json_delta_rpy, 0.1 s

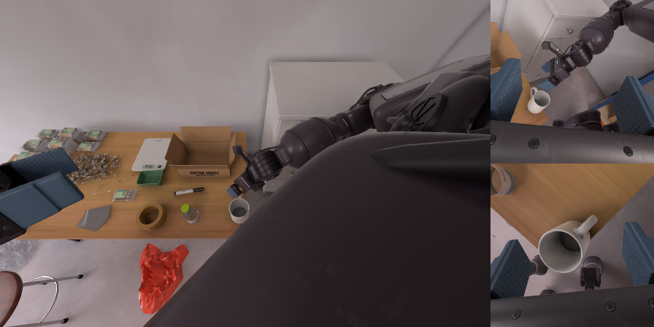R 476 -233 184, 39 21 -90, 8 -98 -19, 94. L 524 44 531, -1 -98 -21, -93 -7 36, 94. Camera 275 -50 718, 39 -40 -83, -71 -71 0

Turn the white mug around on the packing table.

{"right": {"position": {"x": -5.0, "y": 9.1, "z": -9.3}, "rotation": {"roll": -2.5, "pitch": 4.3, "yaw": -0.8}}}
